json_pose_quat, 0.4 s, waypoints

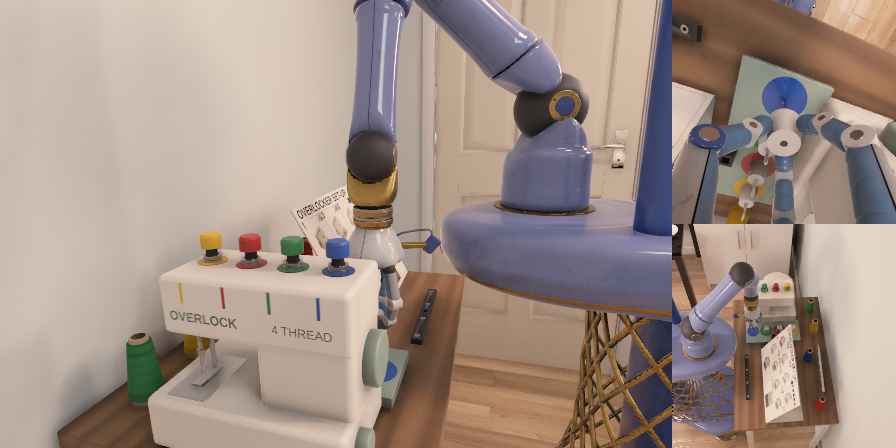R 314 206 121, 0 -1 -100, 18 98 -1, 27, tips 0 -20 146, 19 11 146, -20 11 146. Base. Camera 161 794 414, 33 -92 -23, -94 -33 -4
{"arm": {"position": [0.314, 0.206, 0.121], "rotation": [0.001, 0.091, 0.996, -0.005], "gripper": 0.027, "thumb": [0.000, -0.020, 0.146], "index": [0.019, 0.011, 0.146], "middle": [-0.020, 0.011, 0.146]}, "base": [0.000, 0.000, 0.000]}

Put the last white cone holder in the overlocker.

{"arm": {"position": [0.313, 0.206, 0.116], "gripper": 0.012, "thumb": [0.000, -0.010, 0.142], "index": [0.005, 0.003, 0.140], "middle": [-0.006, 0.003, 0.139]}}
